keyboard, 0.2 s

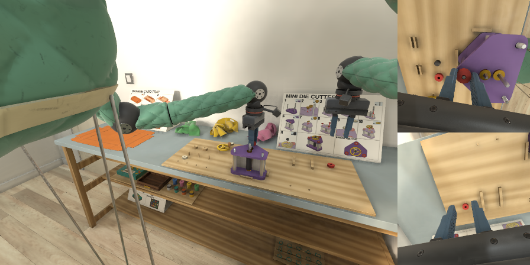R 480 266 620, 0 100 0, -89 0 46, 29. L 213 337 738, 0 100 0, -62 0 -78, 25. Base. Camera 458, -2 36 93, 100 5 0

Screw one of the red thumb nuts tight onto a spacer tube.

L> w1 e24 x25
